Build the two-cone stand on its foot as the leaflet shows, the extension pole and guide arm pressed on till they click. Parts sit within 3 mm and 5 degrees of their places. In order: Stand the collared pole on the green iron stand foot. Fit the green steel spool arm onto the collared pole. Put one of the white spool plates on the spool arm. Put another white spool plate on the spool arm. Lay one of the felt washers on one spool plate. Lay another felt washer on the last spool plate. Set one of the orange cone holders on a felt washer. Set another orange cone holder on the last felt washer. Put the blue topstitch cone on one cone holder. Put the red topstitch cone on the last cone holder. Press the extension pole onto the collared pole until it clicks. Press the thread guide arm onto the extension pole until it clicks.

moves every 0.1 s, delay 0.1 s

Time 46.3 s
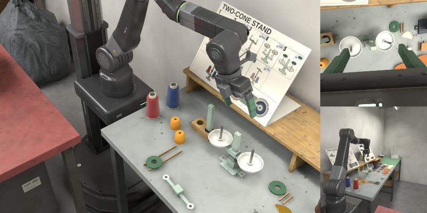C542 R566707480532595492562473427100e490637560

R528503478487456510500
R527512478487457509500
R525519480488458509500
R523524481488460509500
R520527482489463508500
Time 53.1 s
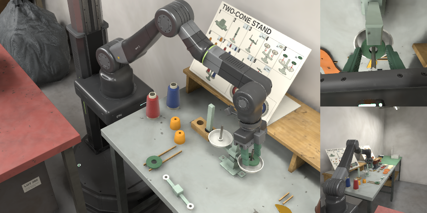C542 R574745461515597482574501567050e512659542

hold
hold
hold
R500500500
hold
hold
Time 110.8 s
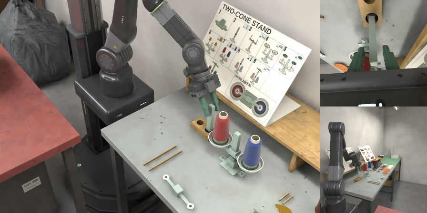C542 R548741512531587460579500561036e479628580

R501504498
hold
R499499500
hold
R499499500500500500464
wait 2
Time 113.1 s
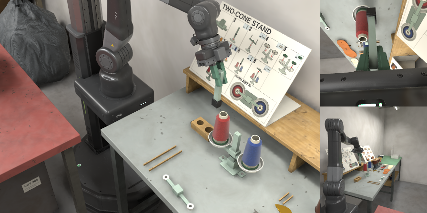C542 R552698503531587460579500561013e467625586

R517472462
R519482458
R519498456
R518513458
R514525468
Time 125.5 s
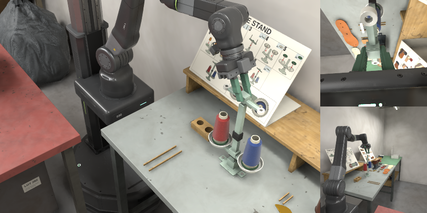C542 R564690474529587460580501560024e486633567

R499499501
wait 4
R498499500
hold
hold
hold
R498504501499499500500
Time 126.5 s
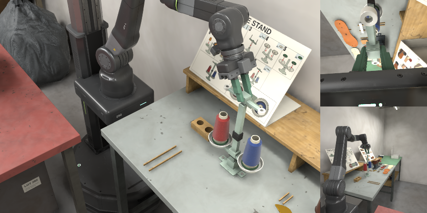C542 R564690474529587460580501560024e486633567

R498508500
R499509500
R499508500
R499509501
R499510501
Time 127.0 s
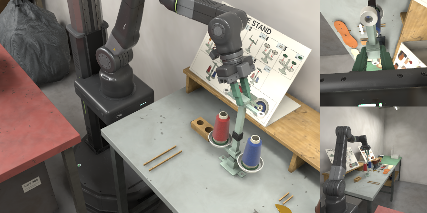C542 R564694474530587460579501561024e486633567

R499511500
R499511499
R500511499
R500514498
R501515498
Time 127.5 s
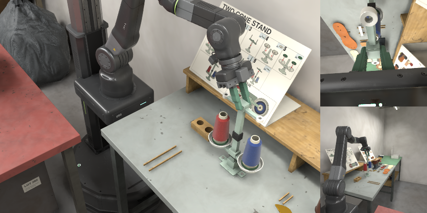C542 R564698474531586460579500561024e487633567

R500513499
R499508500
R498502501
R498499501
R498496502
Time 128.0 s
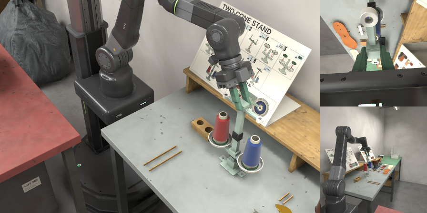C542 R564698474531586459579501561024e486633567

hold
hold
R498498501500500500535
R498500501
hold
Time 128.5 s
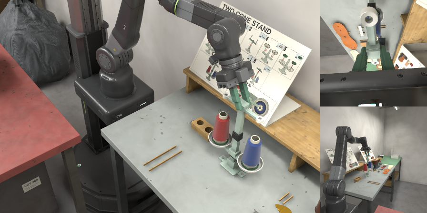C542 R564698474530586460579501561024e486633567

hold
hold
hold
hold
R500498501
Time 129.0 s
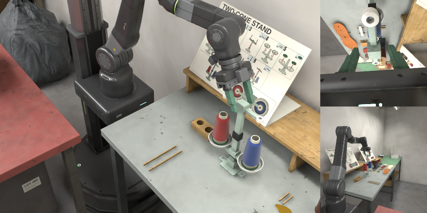C542 R564699474530586460579501561059e486633567

R499489501
R498479502
R492472508
R485469515
R477474524
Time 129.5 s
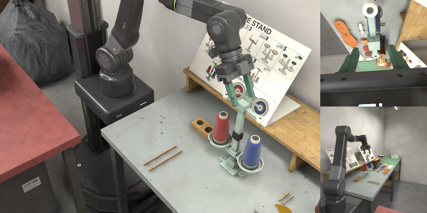C542 R563691475530586460579501561059e484632569

R472482530
R470489532
R471494531
R478500524
R486505515
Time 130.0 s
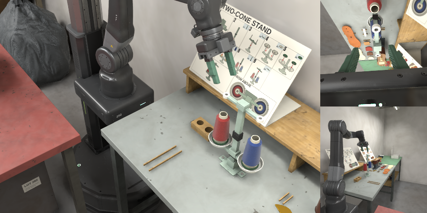C542 R549682490531586459579501561059e469626582

R493505507
hold
hold
R500500500
hold
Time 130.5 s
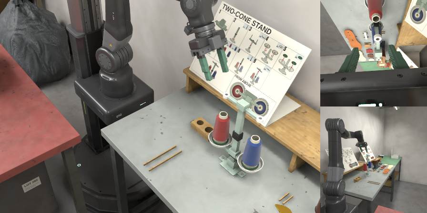C542 R545684494530586460579501561059e465625586

hold
hold
R500500500
hold
hold
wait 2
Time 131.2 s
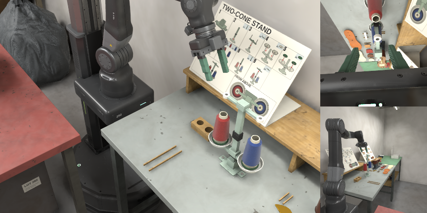C542 R545684494530586460579501561059e465625585

hold
hold
hold
hold
hold
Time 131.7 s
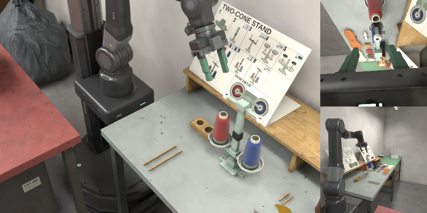C542 R545684494530586460579501561059e465625585

done
